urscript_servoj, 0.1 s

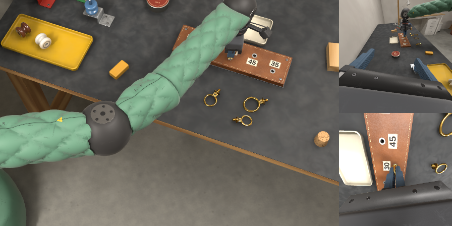R joints 87 27 -96 49 -87 82 60, 1051 -310 49, 0 0 -100, -62 -78 0, 4. L joints 30 9 9 111 66 -85 129, 828 211 233, 54 -80 -24, -83 -48 -29, 110. Torso joints 614. Camera 454 -925 1301, 24 39 -89, 84 -54 -1
servoj([1.5176, 0.4753, -1.6810, 0.8542, -1.5206, 1.4314, 1.0509]) # right
rq_move(245) # right
servoj([0.5273, 0.1526, 0.1486, 1.9356, 1.1484, -1.4910, 2.2477]) # left
rq_move(0) # left
set_torso([0.614])

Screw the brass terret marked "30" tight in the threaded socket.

servoj([1.5242, 0.4707, -1.7051, 0.8474, -1.5025, 1.4169, 1.5355]) # right
rq_move(254) # right
servoj([0.5238, 0.1519, 0.1487, 1.9348, 1.1485, -1.4891, 2.2438]) # left
set_torso([0.616])
